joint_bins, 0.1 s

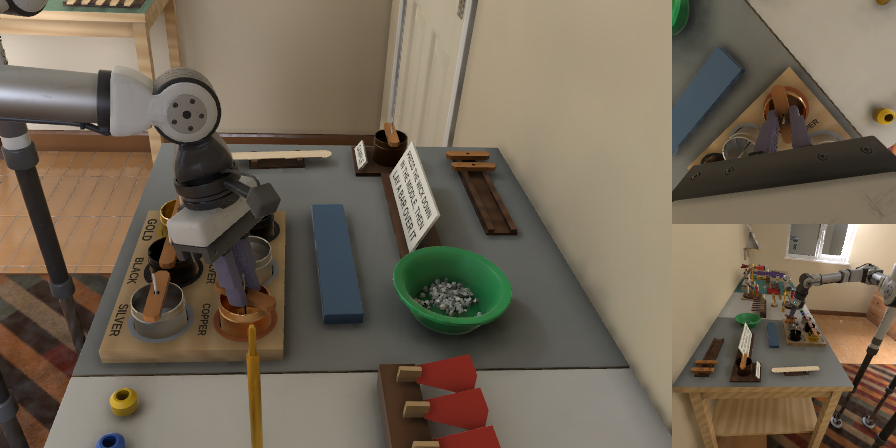R joints 105 93 -99 117 -102 70 -136, 585 -344 67, 23 -12 -97, -49 -87 -1, 17. Torso joints 649. Base. Camera 647 -869 529, 6 82 -57, 100 -5 5

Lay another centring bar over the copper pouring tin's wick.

128 128 128 128 128 128 128 74 128 128 128 128
